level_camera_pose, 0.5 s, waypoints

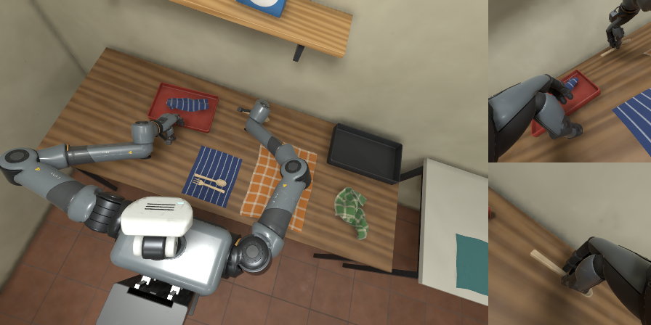R 187 1079 649, 0 100 1, 33 -1 94, 6, tips 17 33 124, 24 56 125, 6 55 125, -13 42 58. L -187 1000 493, 20 98 3, -31 9 -95, 55, tips 17 -11 124, 27 -83 125, 6 -83 125, -13 -41 67. Base. Camera 1146, 11 94 33, 99 -11 0
R547770412500600501533499594006t500500500i500500500m500500500r500500500 L453750373520598503469509405055t500500500i500500500m500500500r500500500 B500500500

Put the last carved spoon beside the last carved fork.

R546768410500600501533499594000t501508498i500496499m500497499 L453750373520598503469509405056m500499499
